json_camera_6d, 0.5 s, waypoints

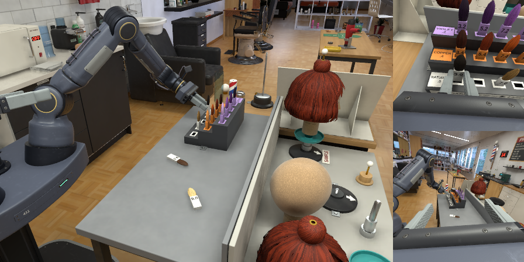R -323 -68 560, 62 -32 72, 77 5 -64, 110. L 37 -104 1210, 80 60 -3, -36 44 -82, 21. Base. Camera 559, -2 -88 -48
{"right": {"position": [-0.323, -0.068, 0.560], "rotation": [-0.165, -0.946, -0.279, 0.768, 0.055, -0.638], "gripper": 0.110}, "left": {"position": [0.037, -0.104, 1.210], "rotation": [0.482, -0.663, -0.573, -0.363, 0.444, -0.819], "gripper": 0.021}, "base": [0.000, 0.000, 0.000]}

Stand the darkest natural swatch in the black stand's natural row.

{"right": {"position": [-0.323, -0.068, 0.560], "rotation": [-0.166, -0.946, -0.279, 0.768, 0.054, -0.639], "gripper": 0.110}, "left": {"position": [0.038, -0.083, 1.221], "rotation": [0.482, -0.664, -0.572, -0.365, 0.442, -0.820], "gripper": 0.000}, "base": [0.000, 0.000, 0.000]}
